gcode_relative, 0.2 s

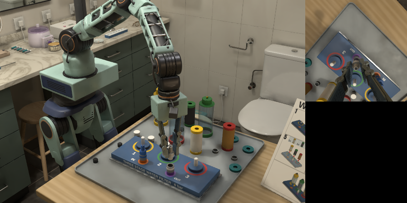R 632 -179 131, 6 -3 -100, -51 -86 0, 22. Base. Camera 1167 -946 794, -55 70 -47, 79 61 -2

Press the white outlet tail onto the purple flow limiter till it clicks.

G91 G1 X-0.1 Y0.3 Z-0.7 A0.0 B0.0 C0.0 S13.0
